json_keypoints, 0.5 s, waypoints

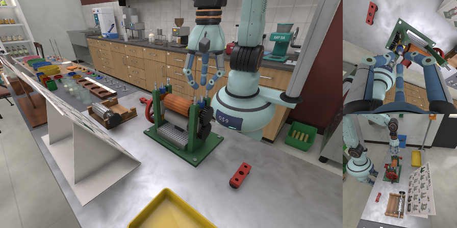R 372 38 256, -1 0 -100, 1 -100 0, 25, tips 0 -21 147, 17 10 147, -18 10 147. Base. Camera 751 278 424, -61 -59 -52, -69 72 -1
{"arm": {"points": [372.4, 37.8, 376.2, 371.4, 60.3, 256.3, 371.7, 15.7, 256.2], "thumb": [0.0, -20.6, 146.5], "index": [17.2, 10.0, 146.8], "middle": [-17.9, 9.8, 146.8]}, "base": [0.0, 0.0, 0.000]}

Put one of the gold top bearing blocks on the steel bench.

{"arm": {"points": [371.8, 36.6, 335.3, 370.9, 53.5, 215.3, 371.1, 19.4, 215.3], "thumb": [0.0, -14.7, 146.6], "index": [12.2, 7.0, 146.8], "middle": [-12.3, 6.6, 147.0]}, "base": [0.0, -0.2, 0.000]}
